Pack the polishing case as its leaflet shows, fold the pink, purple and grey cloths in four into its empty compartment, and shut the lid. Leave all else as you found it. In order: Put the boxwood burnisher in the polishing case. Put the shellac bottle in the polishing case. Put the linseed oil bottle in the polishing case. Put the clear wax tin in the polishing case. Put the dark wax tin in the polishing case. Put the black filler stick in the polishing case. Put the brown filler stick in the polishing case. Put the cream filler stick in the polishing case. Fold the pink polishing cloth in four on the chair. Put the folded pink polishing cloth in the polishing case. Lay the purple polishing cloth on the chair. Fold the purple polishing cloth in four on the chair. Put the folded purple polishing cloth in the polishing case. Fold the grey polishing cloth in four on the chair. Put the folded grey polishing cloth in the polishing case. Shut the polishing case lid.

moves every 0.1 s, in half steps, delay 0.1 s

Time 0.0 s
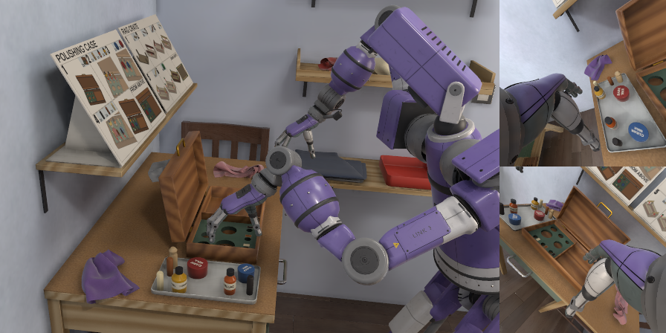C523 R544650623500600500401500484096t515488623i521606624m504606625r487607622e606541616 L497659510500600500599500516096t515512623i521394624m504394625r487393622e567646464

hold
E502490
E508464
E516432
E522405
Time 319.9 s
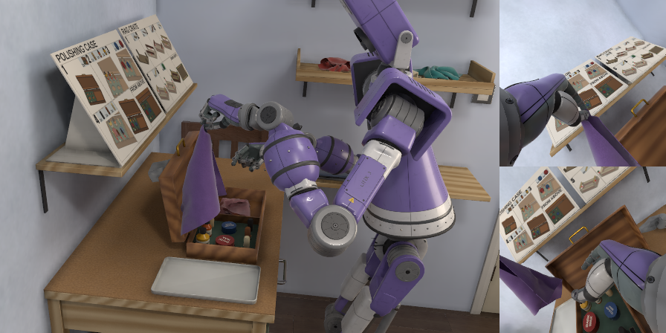C523 R500649590445532423419500558031t515515624i515579626m506544574r490540566e618660620 L475602551439571536561571464000t515459622i516445624m506455563r490457555e546633473

R502508470500516500500e519498436 L502500524500490500500
R502506482500510500500e513498462 L502500514500494500500
R502504490500506500500e506500482 L500500508
Re502500494
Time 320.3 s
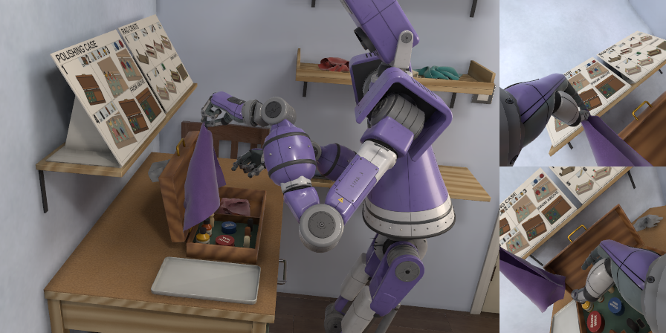C523 R501650585438532428424500565031t515515624i515579626m506544574r490540566e620660610 L475602554438571533563570467000t515459622i516445624m506455563r490457555e543636479

hold
hold
hold
hold
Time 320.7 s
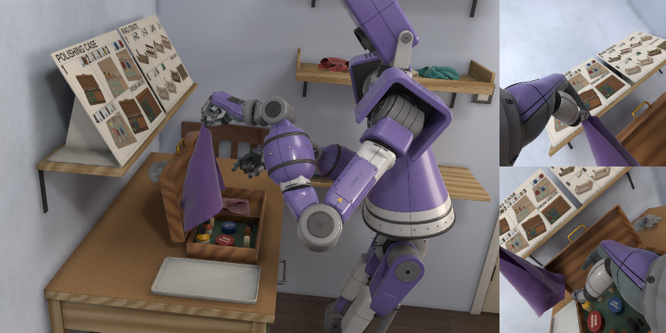C523 R501650585438532428425500566031t515515624i515579626m506544574r490540566e620660610 L475602554438571533563571467000t515459622i516445624m506455563r490457555e543635479

hold
hold
hold
hold
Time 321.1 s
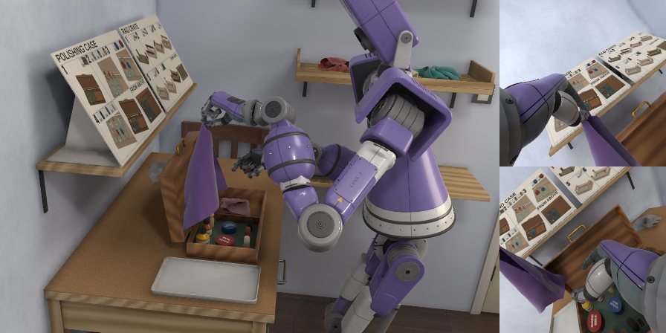C523 R501650585438532428424500566031t515515624i515579626m506544574r490540566e620660610 L475602554438571533563571467000t515459622i516445624m506455563r490457555e543635479

hold
hold
hold
hold
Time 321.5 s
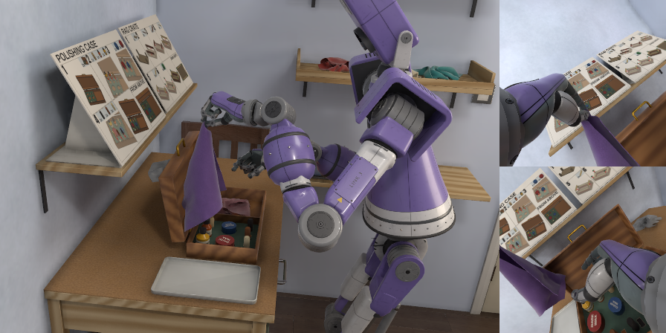C523 R501650585438532428424500566031t515515624i515579626m506544574r490540566e620660610 L475602554438571533563571467000t515459622i516445624m506455563r490457555e543635479

hold
hold
hold
hold
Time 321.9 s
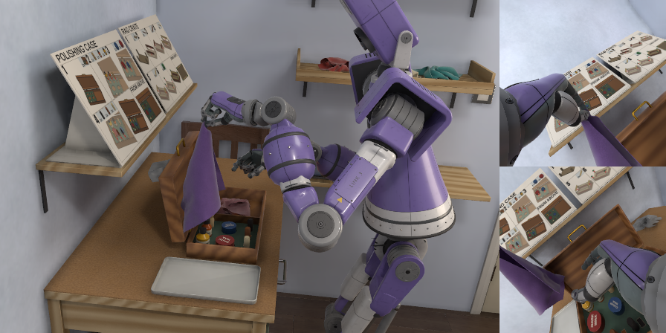C523 R501650585438532428424500566031t515515624i515579626m506544574r490540566e620660610 L475602554438571533563571467000t515459622i516445624m506455563r490457555e543635479

hold
hold
hold
hold
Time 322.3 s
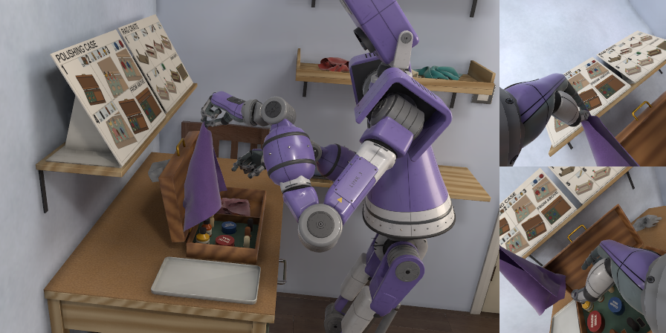C523 R501650585438532428424500566031t515515624i515579626m506544574r490540566e620660610 L475602554438571533563571467000t515459622i516445624m506455563r490457555e543635479

hold
hold
hold
hold
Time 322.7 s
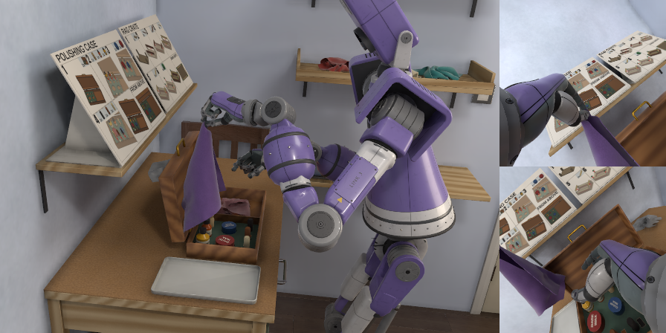C523 R501650585438532428424500566031t515515624i515579626m506544574r490540566e620660610 L475602554438571533563571467000t515459622i516445624m506455563r490457555e543635479

hold
hold
hold
hold
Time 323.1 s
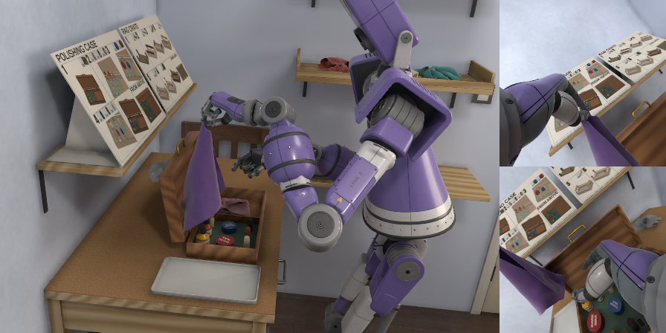C523 R501650585438532428424500566031t515515624i515579626m506544574r490540566e620660610 L475602554438571533563571467000t515459622i516445624m506455563r490457555e543635479

hold
hold
hold
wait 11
Re496502528
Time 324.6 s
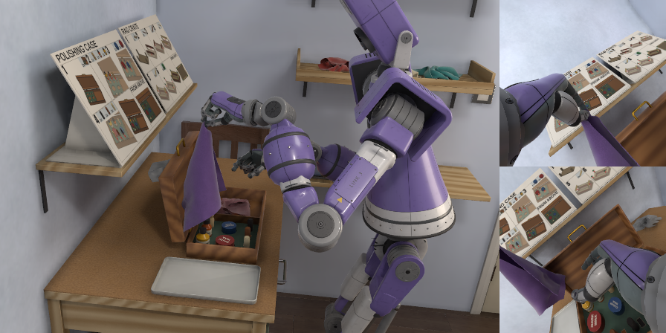C523 R501650585438532428424500566031t515515624i515579626m506544574r490540566e620660610 L475602554438571533563571467000t515459622i516445624m506455563r490457555e543635479

Re491502554
Re487500562
Re485496562
R498502498e483496554
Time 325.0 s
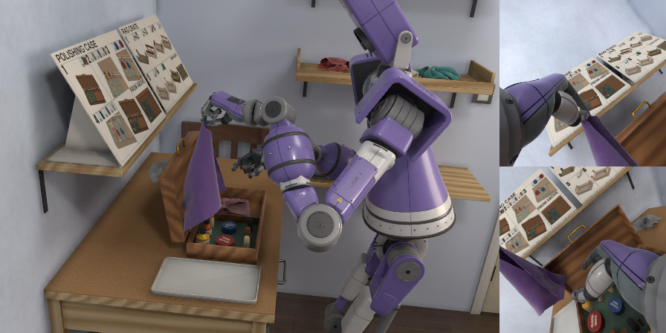C523 R501650585438531428425500566031t515515624i515579626m506544574r490540566e618660623 L475602554438571533563571467000t515459622i516445624m506455563r490457555e543635479

R496500492500502500500e488498524
R496500484500506500500t500501500i500499500e492504488
R492498470500510500500t500506500i500494500m500500499e493508458
R491498462500512500500t500501500i500499500m500500499e489508452
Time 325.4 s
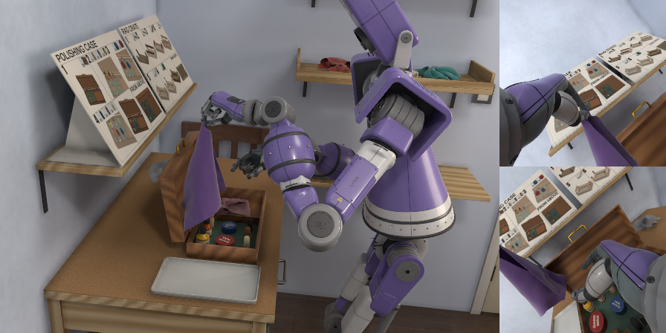C523 R499650582435531431427500569029t515516624i515577626m506544574r490540566e616661622 L475603554438571533563570467000t515459622i516445624m506455563r490457555e543636479

R492496474500508500500m501500500e480504494
Rm500500501e473498544
Re469494566
Re463490569
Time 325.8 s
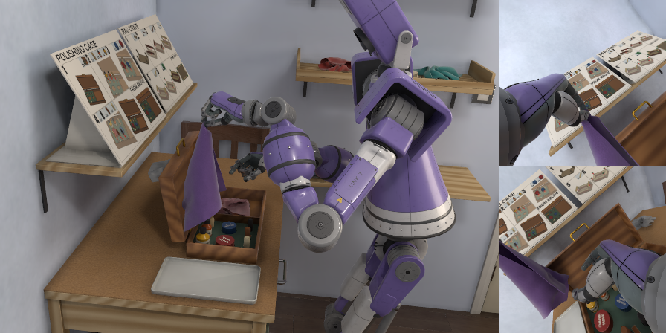C523 R498650579432531434430500571029t515516624i515578626m506543575r490540566e611660627 L475602555438571533563571467000t515459622i516445624m506455563r490457555e543635479

R498500492500502500500t501502500i500498500e465494541
R492498472500510500500t501507499i501493499m500500498r500500499e476506482
R489498456500516500500t500501500i500499500m500500499r500500501e483514436
R485496450500516500500t500506499i500495499r500500499e477512430
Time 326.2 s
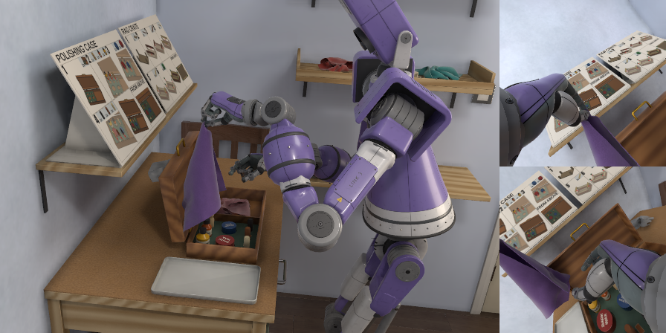C523 R497649574428531438435500576023t515520624i516573625m506544573r490540566e605661626 L475602554438571533563571467000t515459622i516445624m506455563r490457555e543636479

R483498454500514500500t499499500i499501500m500500501r500500501e469506446
R483502466500510500500t500499500e462500473
R480506476500506500500t500498501e460498489
R476508484
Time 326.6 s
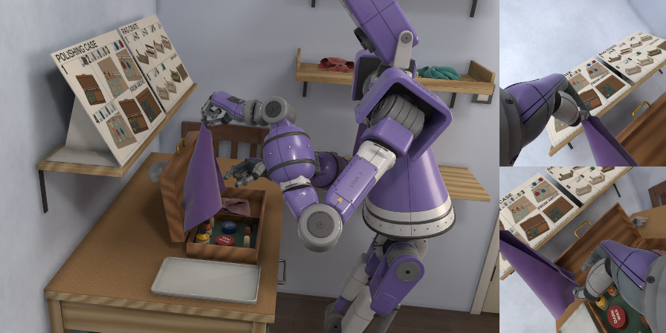C523 R492650566423531444441499581024t515519624i515574625m506543574r490540566e597662618 L475602554438571533563571467000t515459622i516445624m506455563r490457555e543635479

R476510486
R476510488
R480508490
R486506492
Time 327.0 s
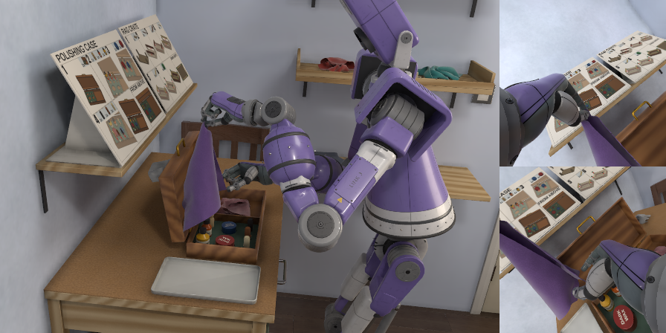C523 R487651563423531444441500581024t515520625i515574625m506543574r490540566e593662616 L475602554438571533563571467000t515459622i516445624m506455563r490457555e543635479

R490504496
hold
R500500500
hold
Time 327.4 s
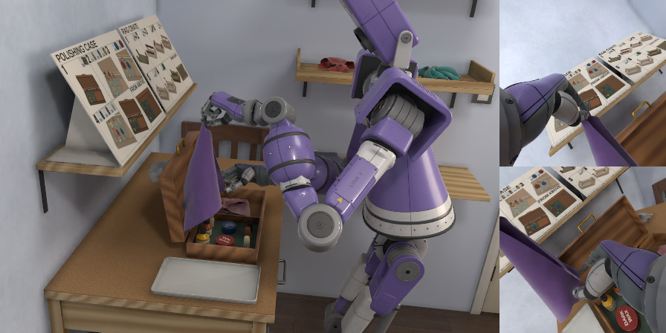C523 R486652563423531444441500581024t515520625i515574625m506543574r490540566e592662615 L475602554438571533563571467000t515459622i516445624m506455563r490457555e543635479

hold
hold
hold
hold
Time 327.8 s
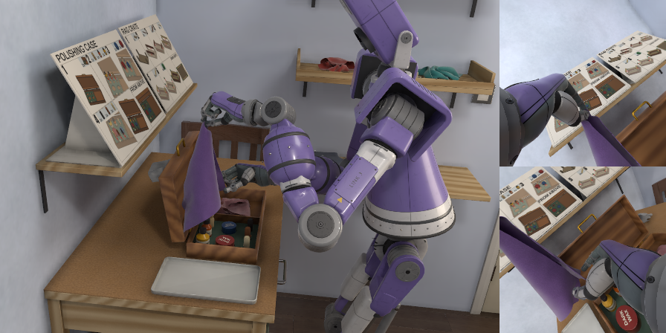C523 R486652563423531444441500581024t515520625i515574625m506543574r490540566e592662615 L475602554438571533563571467000t515459622i516445624m506455563r490457555e543635479

hold
hold
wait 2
Rt500501500i500499500
hold
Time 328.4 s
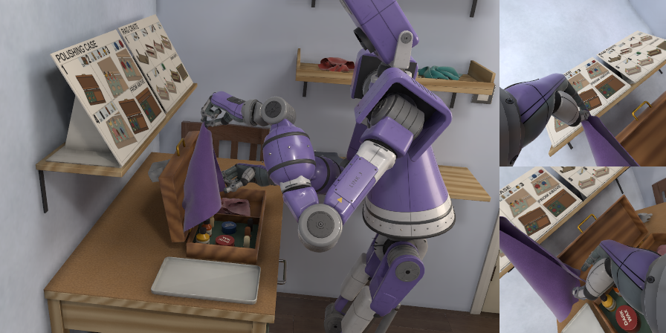C523 R486652563423531444441500581024t515520625i515574625m506543574r490540566e592662615 L475602554438571533563571467000t515459622i516445624m506455563r490457555e543635479

Rt500503500
Ri500499500
Rt501508498i501493499m500500499r500500498
Rt500501500i500497500m500500501r500500499
Rt500506499i500495500m500500499
Rt499497501i499501501m500500501r500500501
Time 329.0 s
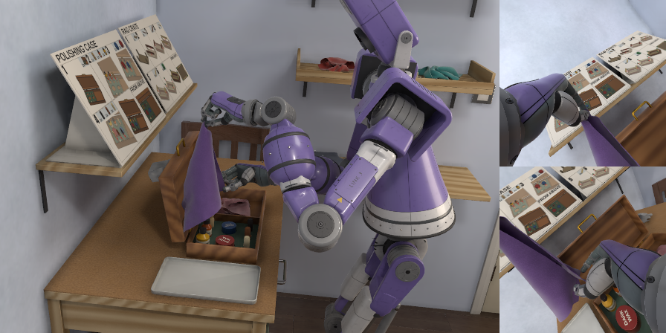C523 R486652563423531444441500581015t515527624i515569625m506543574r490540565e592662615 L475602554438571533563571467000t515459622i516445624m506455563r490457555e543635479

Rt500503500i500497500m500500499
Rt500499500i500499500m500500501
R500500502t500504499i500495499m500501500
Rt501511497i501489497m500500498r500500497
Rt500501500i500499500m500500501r500499500
Rt500504499i500496499m500500499r500500499
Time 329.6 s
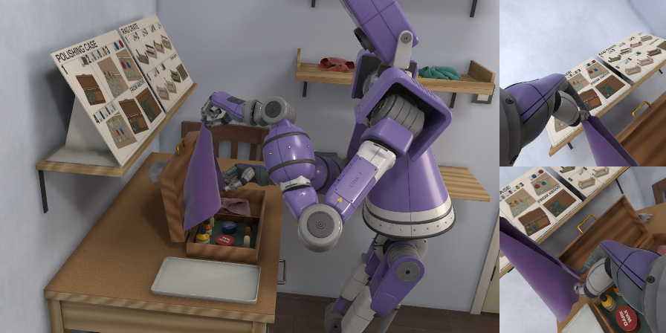C523 R486652563423531444441500581005t516533623i516562624m506543573r490540565e592662615 L475602554438571533563571467000t515459622i516445624m506455563r490457555e543635479

Rt499496502i499502502m500500501r500500502
Rt500502500i500498500r500501500
Rt500497501i500503501m500500501r500500501
Rt500503500i500497500
Rt501508498i501491498m500500498r500500498
Rt500502500i500498500m500500501r500500501
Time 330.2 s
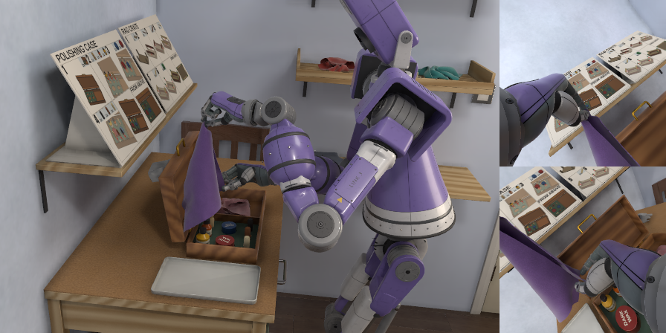C523 R486652563423531444441500581003t515534623i516560625m506543573r490540565e592662615 L475602554438571533563571467000t515459622i516445624m506455563r490457555e543635479

Rt500503499i500497499m499500500r500501500
R498500500t499496502i499503502m500500501r500500501
Ri500502501
R500500502t500503500i501496499r500500499
Rt500502500i500498500r500499500
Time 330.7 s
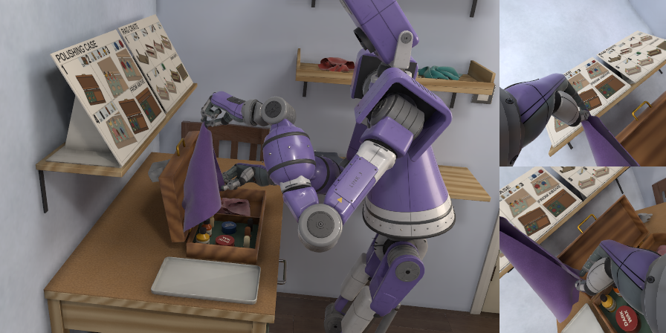C523 R486652563423531444441500581004t515533624i516560625m506543574r490540566e592662615 L475602554438571533563571467000t515459622i516445624m506455563r490457555e543635479

R500500500t500505499i500496499r500499500
Rt501511497i501490497m500500498r500500498
Rt500501500i500499500m500500501r500501500
Rt500504499i500496499m500500499r500501500
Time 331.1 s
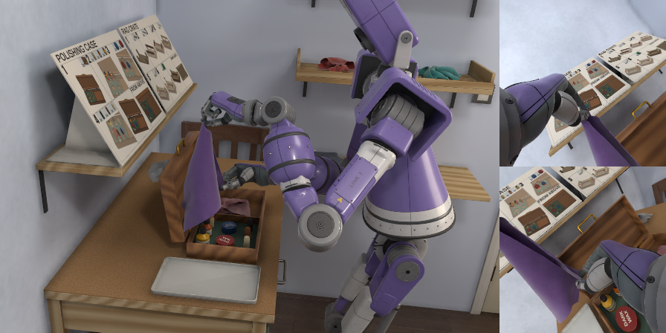C523 R486652563423531444441500581000t515539623i516554624m507543573r490540564e592662615 L475602554438571533563571467000t515459622i516445624m506455563r490457555e543635479

Rt501511496i502489496m500500497r500501498
Rt502517493i503484493r500500497
Rm500500497r500500497
Rm500500497r500500497
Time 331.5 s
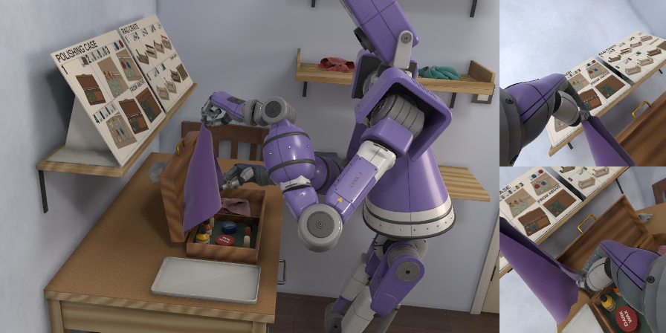C523 R486652563423531444441500581000t516540623i517553624m507543570r490541562e592662615 L475602554438571533563571467000t515459622i516445624m506455563r490457555e543635479

Rm500500497
Rm500500497r500501497
Rm500500497
Rm500500497r500501497
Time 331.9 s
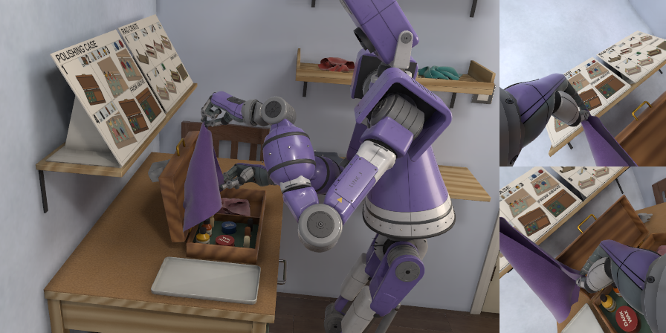C523 R486652563423531444441500581000t516540623i517553624m507544567r490542559e592662615 L475602554438571533563571467000t515459622i516445624m506455563r490457555e543635479

Rm500500497
Rm500501498r500501498
hold
Rm500501499
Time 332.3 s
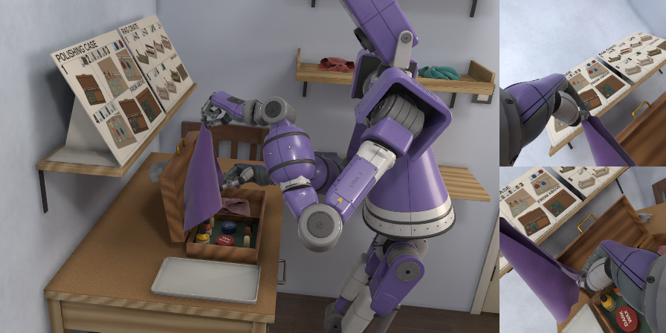C523 R486652563423531444441500581000t516540623i517553624m507545563r490543556e592662615 L475602554438571533563571467000t515459622i516445624m506455563r490457555e543635479

R500500502
R500498506504498498500 L500502500500502500500
R500494512508494498500 L500504500500504500500
R498488520514488498500 L500506498500506500500
R498484526518484496500 L500506498500508498500
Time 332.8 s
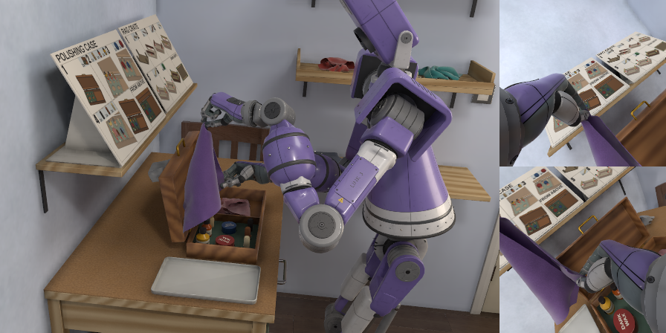C523 R486651566426535443437496578000t516540623i517553624m507545563r490543556e591661620 L475603554439571535562571466000t515459622i516445624m506455563r490457555e544635478

R498482530520484494500e469486562 L498508498498510498500
R498482530520484496500e467482566 L498510498498510498500
R498484530520482496500e469478564 L498510498500510498500
R498482532522482494500 L500510496500510498500
